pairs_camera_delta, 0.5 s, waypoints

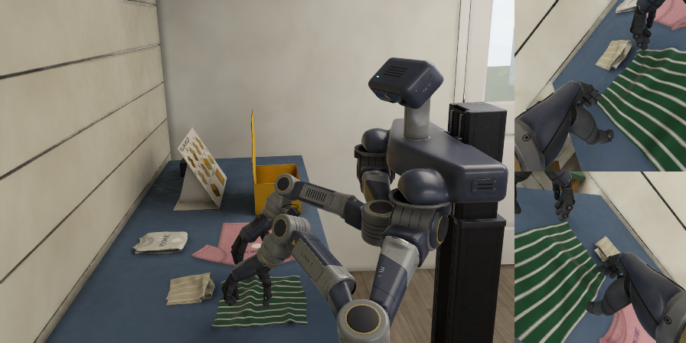R -6 260 1427, 3 96 28, -95 11 -30, 67, tips 15 6 125, 21 88 125, 4 88 125, -13 88 122, -27 88 110. L -17 318 1237, 3 96 29, 93 7 -35, 65, tips 15 -7 124, 21 -87 125, 4 -87 126, -13 -88 121, -27 -89 109. Base. Camera 728, -4 -96 -29

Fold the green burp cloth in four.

R: position x=+15 y=+50 z=+26 grip=+5 thumb thumb_x=+0 thumb_y=-2 thumb_z=+0 index index_x=+0 index_y=+2 index_z=+0 middle middle_x=+0 middle_y=+2 middle_z=+0 ring ring_x=+0 ring_y=+2 ring_z=+0 little little_x=-1 little_y=+5 little_z=-2 | L: position x=+20 y=+46 z=+34 grip=+7 thumb thumb_x=+0 thumb_y=+4 thumb_z=+0 index index_x=+0 index_y=-2 index_z=+0 middle middle_x=+0 middle_y=-3 middle_z=+0 ring ring_x=+0 ring_y=-2 ring_z=+0 little little_x=+0 little_y=-4 little_z=-1 | base forward=+0 left=+0 turn_left=+0.0
